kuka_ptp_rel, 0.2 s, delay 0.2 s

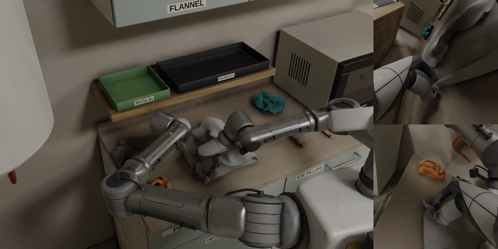R joints 80 17 -78 97 69 -49 16, 532 232 17, 0 2 -100, 11 99 2, 4, tips 18 45 131, 24 64 134, 6 66 134, -11 65 131. L joints 51 63 -54 101 69 -42 -19, 734 288 17, 35 11 -93, -48 87 -8, 4, tips 17 -43 132, 24 -61 133, 6 -66 134, -11 -65 132. Torso joints 661. Base. Camera -419 521 996, 78 -18 -61, -23 -97 -1

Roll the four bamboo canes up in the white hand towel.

R: PTP_REL {A1 -0.14, A2 0.36, A3 0.00, A4 0.48, A5 -0.13, A6 -0.04, A7 0.11}
R: GRIP(0.0)
R: SET_thumb({thumb_x 0.2, thumb_y 1.9, thumb_z -0.7})
R: SET_index({index_x 0.0, index_y -1.5, index_z -0.5})
R: SET_middle({middle_x -0.4, middle_y -1.4, middle_z -0.5})
R: SET_ring({ring_x 0.0, ring_y -1.2, ring_z 0.1})
L: PTP_REL {A1 0.12, A2 -0.30, A3 -0.04, A4 -0.10, A5 -0.25, A6 -0.12, A7 0.22}
L: GRIP(0.0)
L: SET_thumb({thumb_x 1.6, thumb_y -8.7, thumb_z -5.2})
L: SET_index({index_x -1.1, index_y 5.0, index_z -2.6})
L: SET_middle({middle_x -0.5, middle_y 2.3, middle_z -0.7})
L: SET_ring({ring_x 0.0, ring_y 1.0, ring_z 0.0})
